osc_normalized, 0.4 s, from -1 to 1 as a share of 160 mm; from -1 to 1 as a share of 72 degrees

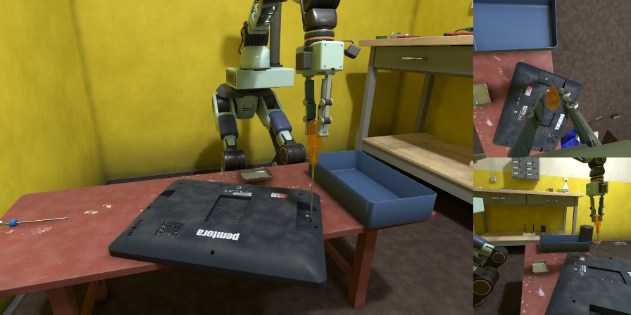R 751 -76 268, 14 -2 -99, 98 16 14, 32. Camera 1342 -416 443, -91 22 -36, 24 97 -1

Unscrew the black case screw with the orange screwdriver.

[0.047, -0.002, 0.003, 0.098, -0.015, -0.650, 1.00]
